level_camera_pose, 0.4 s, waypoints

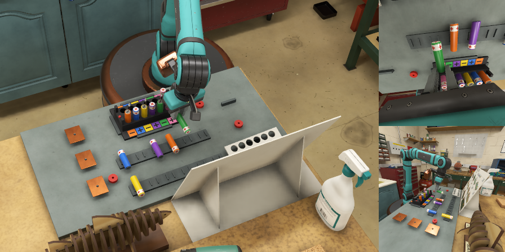R 28 1315 1142, -14 97 20, -84 -1 -54, 18. Base. Camera 1411, 4 77 64, 100 -5 0
R507829536486597520416499446018 B500500500

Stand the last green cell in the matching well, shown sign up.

R493812548446575538440497420015
